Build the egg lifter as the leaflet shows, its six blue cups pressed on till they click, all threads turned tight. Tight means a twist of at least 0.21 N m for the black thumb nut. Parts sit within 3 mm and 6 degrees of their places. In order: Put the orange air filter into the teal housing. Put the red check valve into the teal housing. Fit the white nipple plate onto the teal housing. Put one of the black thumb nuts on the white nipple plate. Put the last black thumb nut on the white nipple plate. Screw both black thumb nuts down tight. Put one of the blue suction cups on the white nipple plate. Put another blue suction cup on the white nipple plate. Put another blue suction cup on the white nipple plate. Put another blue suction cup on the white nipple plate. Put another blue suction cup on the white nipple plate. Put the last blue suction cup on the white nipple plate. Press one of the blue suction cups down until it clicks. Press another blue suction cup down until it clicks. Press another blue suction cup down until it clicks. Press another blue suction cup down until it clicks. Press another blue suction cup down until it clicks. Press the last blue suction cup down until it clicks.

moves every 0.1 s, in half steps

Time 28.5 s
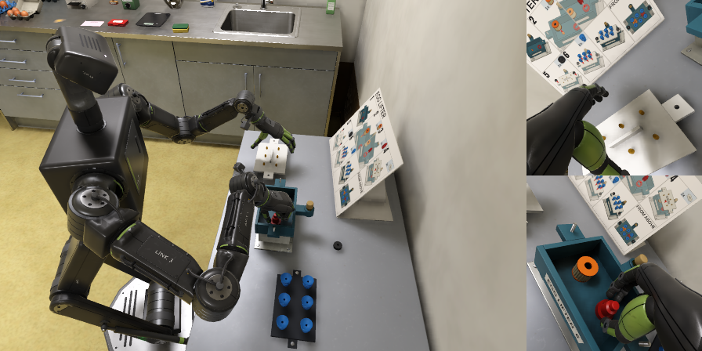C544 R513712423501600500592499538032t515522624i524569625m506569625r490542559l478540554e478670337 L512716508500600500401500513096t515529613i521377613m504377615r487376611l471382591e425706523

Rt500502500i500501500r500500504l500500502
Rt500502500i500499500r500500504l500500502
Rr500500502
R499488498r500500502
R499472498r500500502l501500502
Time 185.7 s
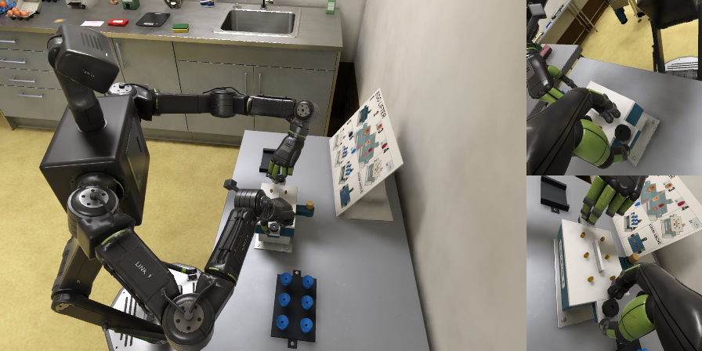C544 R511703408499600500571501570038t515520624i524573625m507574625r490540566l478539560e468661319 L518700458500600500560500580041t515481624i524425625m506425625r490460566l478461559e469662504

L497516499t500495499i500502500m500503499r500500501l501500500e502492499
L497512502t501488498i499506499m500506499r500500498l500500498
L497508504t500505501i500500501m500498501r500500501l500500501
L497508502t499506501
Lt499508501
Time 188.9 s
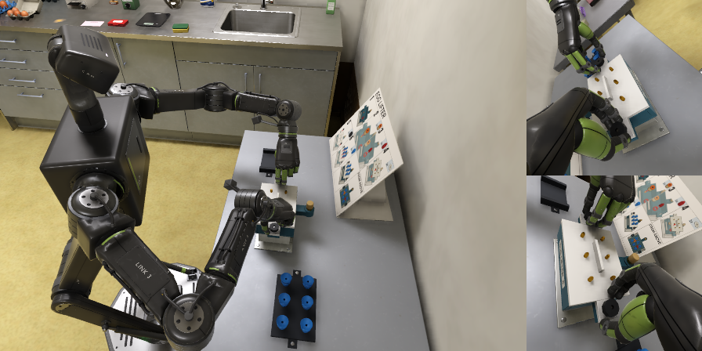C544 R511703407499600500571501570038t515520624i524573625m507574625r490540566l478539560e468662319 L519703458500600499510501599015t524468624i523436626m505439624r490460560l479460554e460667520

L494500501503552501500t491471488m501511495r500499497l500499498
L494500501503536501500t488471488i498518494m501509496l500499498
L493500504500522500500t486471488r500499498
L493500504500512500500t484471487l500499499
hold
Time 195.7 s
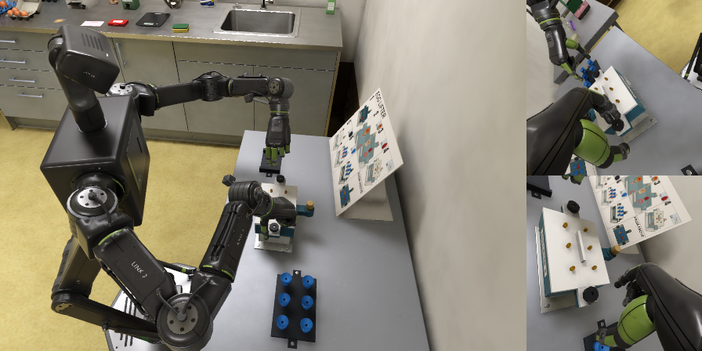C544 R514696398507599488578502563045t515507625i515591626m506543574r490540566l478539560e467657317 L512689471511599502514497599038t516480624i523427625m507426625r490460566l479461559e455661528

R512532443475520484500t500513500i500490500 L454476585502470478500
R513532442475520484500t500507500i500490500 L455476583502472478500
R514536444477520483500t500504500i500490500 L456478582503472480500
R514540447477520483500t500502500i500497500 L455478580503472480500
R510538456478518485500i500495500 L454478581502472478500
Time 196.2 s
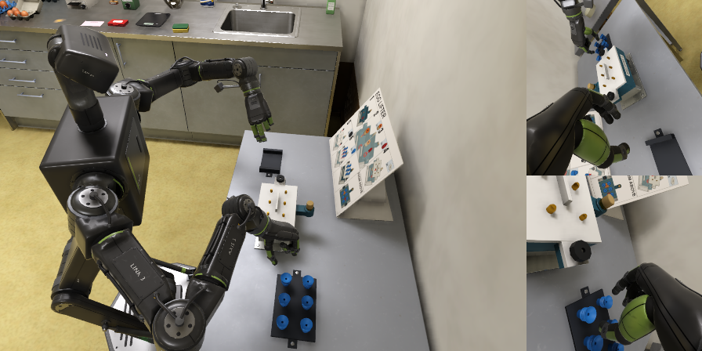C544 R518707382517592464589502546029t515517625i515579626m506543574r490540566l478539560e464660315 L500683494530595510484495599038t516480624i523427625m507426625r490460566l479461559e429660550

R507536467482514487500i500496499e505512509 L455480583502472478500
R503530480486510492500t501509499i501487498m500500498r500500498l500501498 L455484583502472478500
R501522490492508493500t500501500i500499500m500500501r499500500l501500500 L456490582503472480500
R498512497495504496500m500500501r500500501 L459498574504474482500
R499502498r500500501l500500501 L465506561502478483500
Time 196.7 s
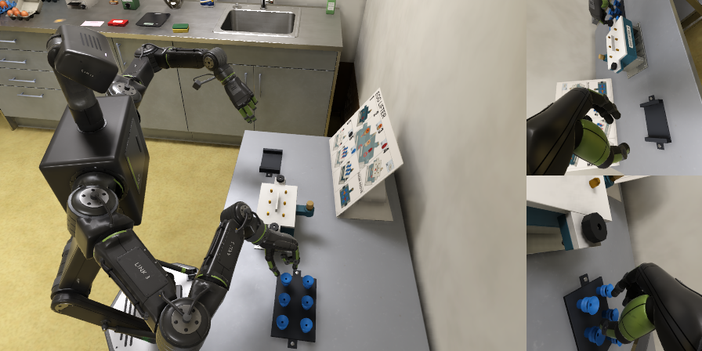C544 R519713378520586454592500539024t515520624i515574626m506543574r490540566l479539560e465663317 L489680517544587522459498591038t516480624i523427625m507426625r490460566l479461559e396650559

L475512541500484488500
L486514524501490493500
L494508510500494496500
L498502501
hold
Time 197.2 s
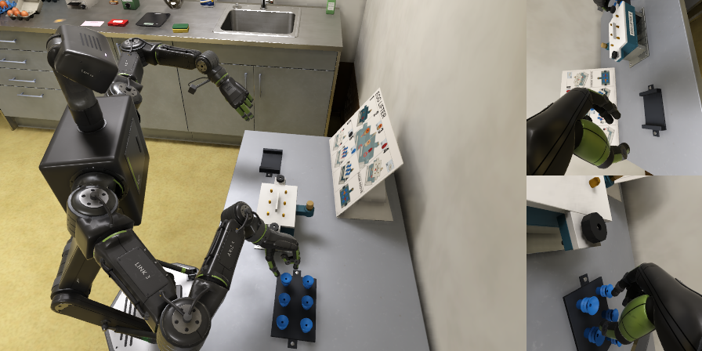C544 R519713378520586454592500539025t515519625i515575626m506543574r490540566l478539560e466663317 L487683522547585525452500588038t516480624i523427625m507426625r490460566l479461559e385644559

hold
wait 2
R498498497 L498498497
R499500494 L500498496
hold
hold
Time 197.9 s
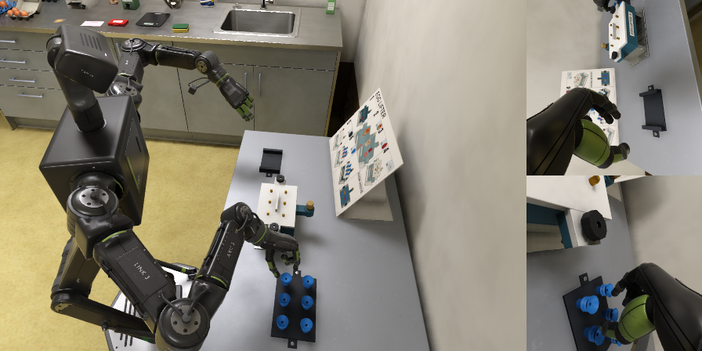C544 R519713377520586454592500539025t515519625i515575626m506543574r490540566l478539560e465663316 L487683521547585525452500588038t516480624i523427625m507426625r490460566l479461559e386644559

hold
R499512498
R499528498501500502500
R499534498
R499532498t500507500i499495500
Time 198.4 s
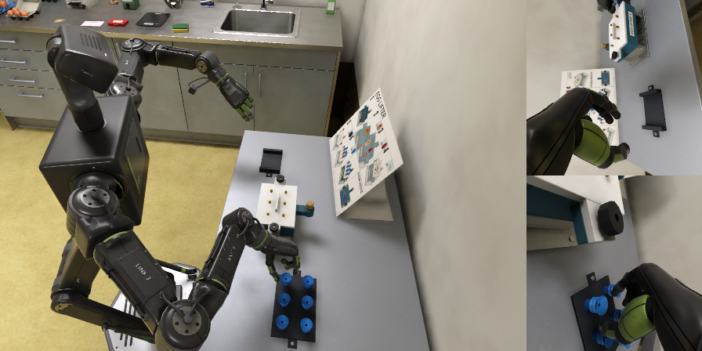C544 R519719377519587454592500539025t515519625i515575626m506543574r490540566l478539560e465666317 L487683521547585525452500588038t516480624i523427625m507426625r490460566l479461559e386644559

R497528499
R497522499t500506500i500494500
R497516499t500505500i500494500
R499510498t500505500i500494500
Rt500505500i500494500
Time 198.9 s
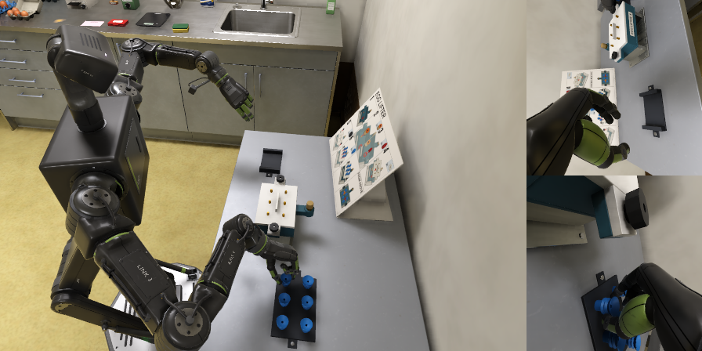C544 R519724377519587454592500539012t515528625i515567626m506543574r490540566l478539560e464668317 L487683521547585525452500588038t516480624i523427625m507426625r490460566l479461559e386644559

Rt500503499i500495499
Rt501511496i502488496m500500498r500500498l501500498
Rt502519494i503481493m500500497r500500497
Rt502521493i503479493m500500497r500500497l501500497
Rt502521493m500500497r500500497
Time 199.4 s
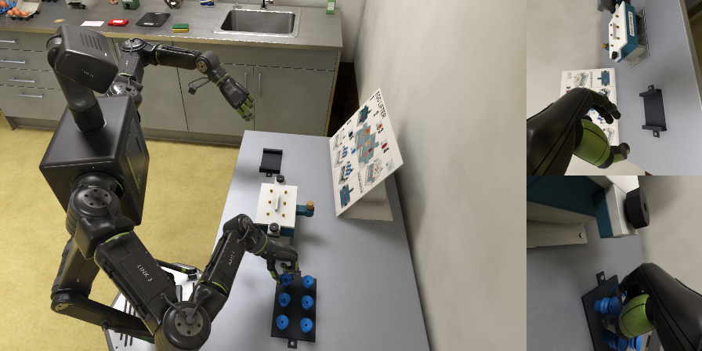C544 R519724377519587454592500539010t515529624i515565625m506543571r490540563l479539557e464668317 L487683521547585525452500588038t516480624i523427625m507426625r490460566l479461559e386644559

R497494499m500500497r500500497l501500497
R497468504m500500497r500500497
R498440513500496500500i504479493m500500497r500500497l500500498e512476505
R496424534500492500500m500500497r500501497l500500498e524470514
R495418553500490500500e534474529
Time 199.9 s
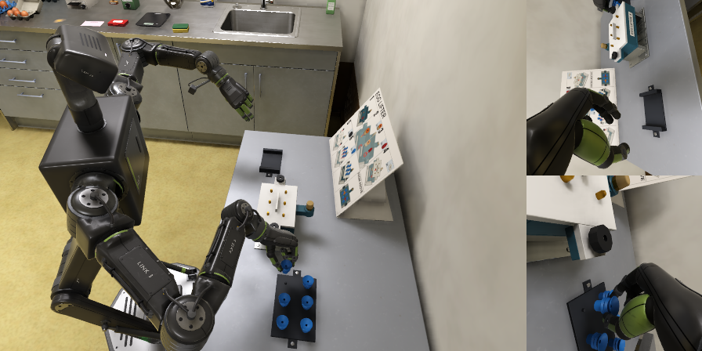C544 R519711383521587455590500543010t515530624i516565626m506544566r490540559l479539554e467664318 L487683521547585525452500588038t516480624i523427625m507426625r490460566l479461559e386644559

R495422565500488500500m500500497r500501498l500501498e540476539
R495426569500488500500
R494430572500488500500
R496432575500488500500m500501498r499501499l500501499
R495440581500486500500
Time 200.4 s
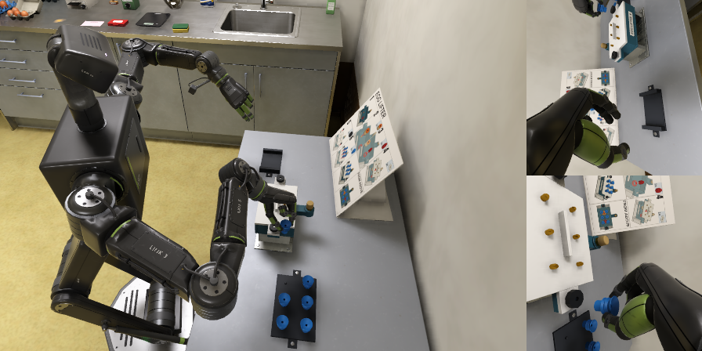C544 R518692403526587458585500553010t515530624i517565626m506544563r490541557l478541552e479658332 L487683522547585525452500588038t516480624i523427625m507426625r490460566l479461559e386644559

R493452582500486500500
R494480575500490500500t503520494m500501500r500502499l500501499e530486566
R496506562501492497500
R498520538501494497500
R497524515500494500500
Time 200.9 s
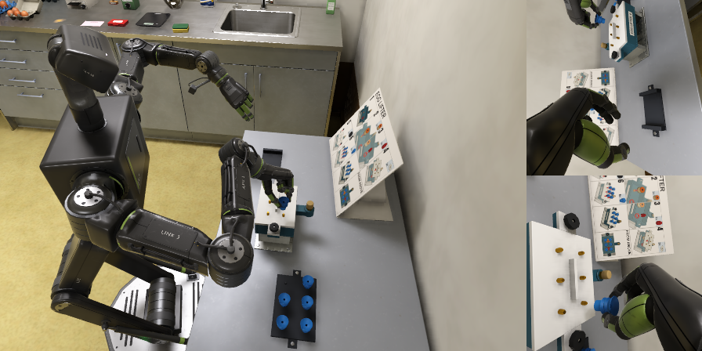C544 R518690420530586459580500560010t515529624i517565626m506545563r490543556l478542551e486656348 L487683522547585525452500588038t516480624i523427625m507426625r490460566l479461559e386644559

R497514504
hold
R498500497502500499500
hold
hold
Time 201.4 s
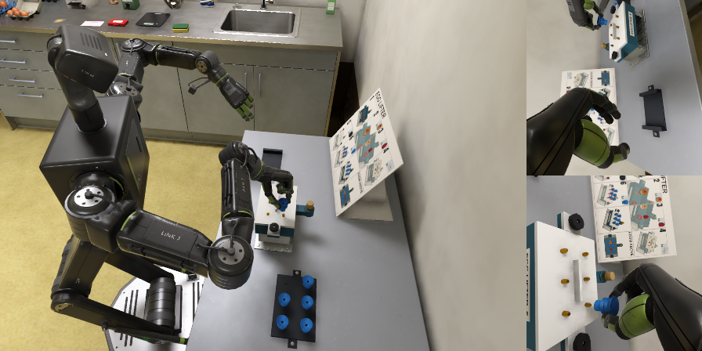C544 R518692420531586460579500561010t515529624i517565626m506545563r490543556l478542551e485657348 L487683522547585525452500588038t516480624i523427625m507426625r490460566l479461559e386644559

R500506496503500496500
R501514493503500494500
R501516493
R500516496
R498516497
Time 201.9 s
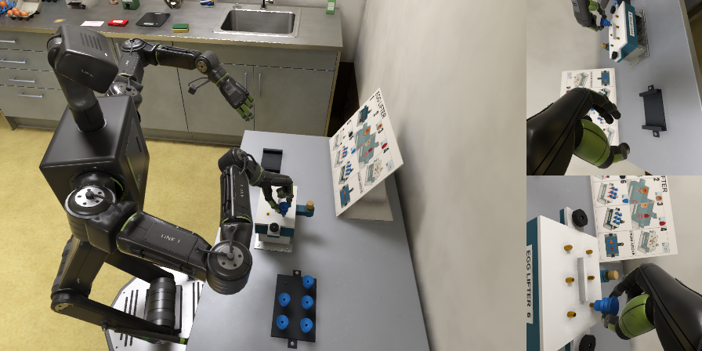C544 R518697420533586462579497561011t515529624i517565626m506545563r490543556l478542551e485660346 L487683522547585525452500588038t516480624i523427625m507426625r490460566l479461559e386644559

R498514497
R499512498
R497512499
hold
R498500497t504520493
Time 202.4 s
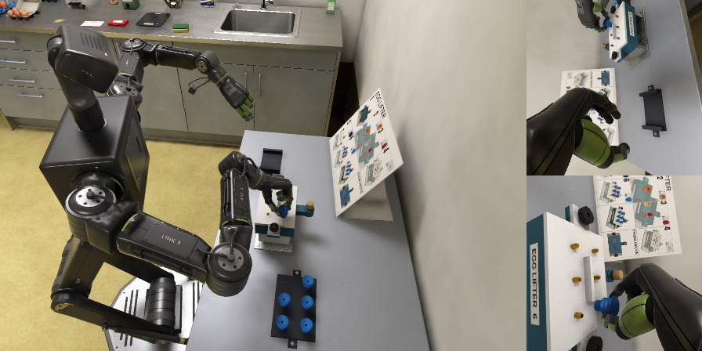C544 R518699420533586462579497561010t515530624i516565626m506545563r490543556l478542551e484662346 L487683522547585525452500588038t516480624i523427625m507426625r490460566l479461559e386644559

hold
hold
R499498498t502515496i501484495
Rt501505499i500494499
R499496498t500499500i501501500
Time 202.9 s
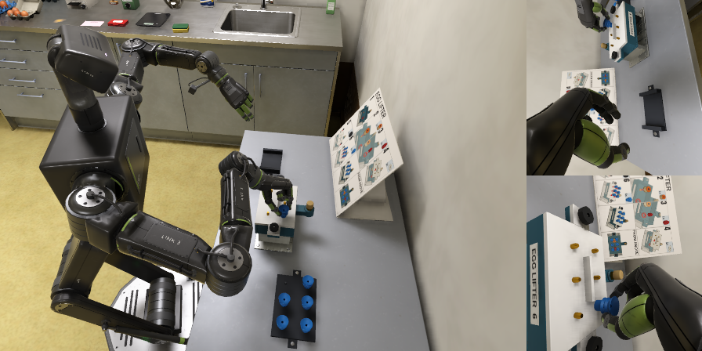C544 R518699420533586462579497561012t516529624i516566626m506545563r490543556l478542551e484662346 L487683522547585525452500588038t516480624i523427625m507426625r490460566l479461559e386645559

Rt500497500i501503500
Rt500495500i501505500
R499494494t500498500i500501500m500499503r500499502l500499501
R504476482t499493500i499507500m500499505r500498504l501498504
R510462465m500498507r500499503l500499503
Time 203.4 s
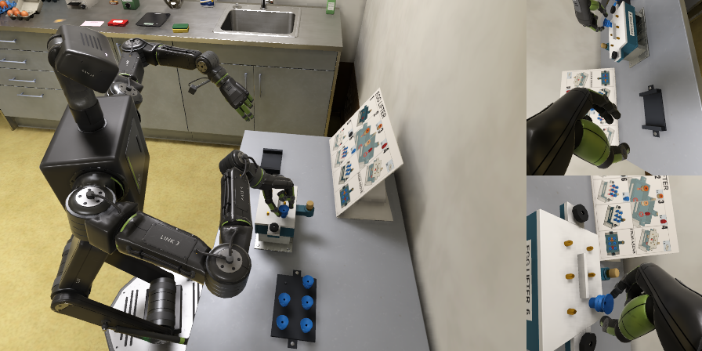C544 R519696417533586462579497561021t515522624i516572626m506544567r490542559l478540553e484660345 L487683522547585525452500588038t516480624i523427625m507426625r490460566l479461559e386645559

R521478435m500499507r500499506l501499505
R530504410499500503500m500500505r500499505e464490419
R533524399t500499500m500500503r500499505l500500503e454494413
R533530399t500499500m500500502l500500502
R531538405499500503500r500500502
